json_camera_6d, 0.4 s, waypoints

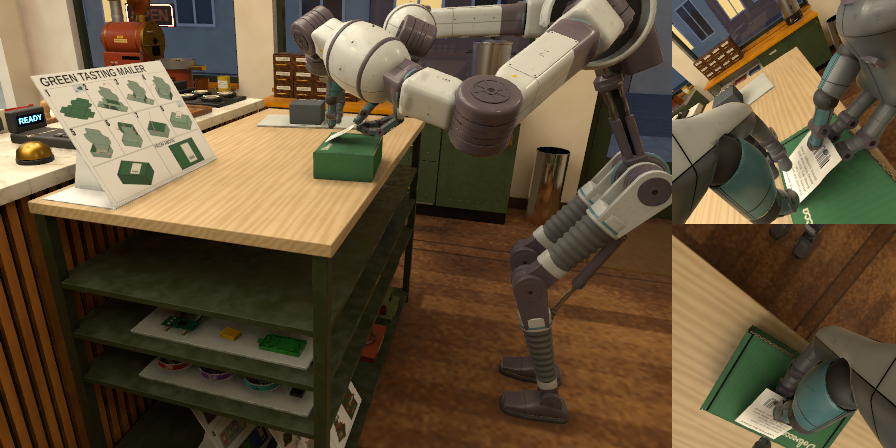R 70 -271 1318, -84 43 34, 50 85 18, 0, tips 22 49 153, 30 65 155, 6 67 154. L -6 -278 1299, 0 91 42, -18 41 -90, 25, tips 22 -35 153, 30 -81 155, 6 -80 155. Base. Camera 1240, 1 -92 -39
{"right": {"position": [0.070, -0.271, 1.318], "rotation": [0.210, -0.318, 0.924, 0.503, 0.846, 0.177], "gripper": 0.000, "thumb": [0.022, 0.049, 0.153], "index": [0.030, 0.065, 0.155], "middle": [0.006, 0.067, 0.154]}, "left": {"position": [-0.006, -0.278, 1.299], "rotation": [0.984, 0.076, -0.161, -0.178, 0.409, -0.895], "gripper": 0.025, "thumb": [0.022, -0.035, 0.153], "index": [0.030, -0.081, 0.155], "middle": [0.006, -0.080, 0.155]}, "base": [0.000, 0.000, 0.000]}

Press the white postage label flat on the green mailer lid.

{"right": {"position": [0.073, -0.261, 1.322], "rotation": [0.212, -0.316, 0.925, 0.516, 0.840, 0.169], "gripper": 0.001, "thumb": [0.023, 0.060, 0.150], "index": [0.030, 0.057, 0.152], "middle": [0.006, 0.064, 0.153]}, "left": {"position": [0.004, -0.248, 1.334], "rotation": [0.984, 0.079, -0.159, -0.178, 0.414, -0.893], "gripper": 0.025, "thumb": [0.022, -0.035, 0.153], "index": [0.030, -0.081, 0.155], "middle": [0.006, -0.081, 0.155]}, "base": [0.000, 0.000, 0.000]}
